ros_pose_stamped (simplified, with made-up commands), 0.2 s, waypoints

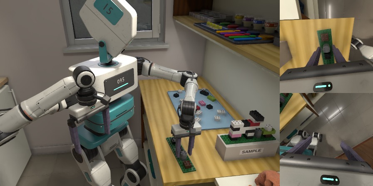R 278 -290 263, 0 0 -100, 0 -100 0, 128. L 478 74 45, 0 0 -100, -62 -79 0, 50. Base. Camera 822 -655 775, -58 68 -45, 77 64 -2
right_pose: {position: {x: 0.2781, y: -0.2901, z: 0.2627}, orientation: {x: -1.000, y: 0.000, z: 0.000, w: 0.000}}
right_gripper: {position: 0.1280}
left_pose: {position: {x: 0.4778, y: 0.0736, z: 0.0448}, orientation: {x: 0.945, y: -0.327, z: -0.002, w: 0.000}}
left_gripper: {position: 0.0504}
base: {forward: 0.0000, left: 0.0000, turn_left: 0.000}

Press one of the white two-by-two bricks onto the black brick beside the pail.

right_pose: {position: {x: 0.2780, y: -0.2901, z: 0.2624}, orientation: {x: -1.000, y: 0.000, z: 0.000, w: 0.000}}
left_pose: {position: {x: 0.4775, y: 0.0741, z: 0.0527}, orientation: {x: 0.945, y: -0.328, z: -0.002, w: 0.000}}
